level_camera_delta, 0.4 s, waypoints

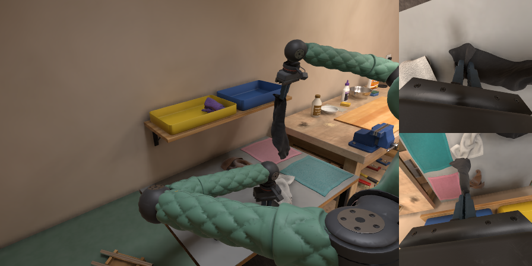R 357 388 1146, -12 98 17, -82 0 -58, 3. L 247 840 910, 0 100 1, -99 0 -13, 10. Camera 856, -3 43 90, 100 6 0

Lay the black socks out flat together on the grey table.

R500500500500500500501 L512501501500500500528
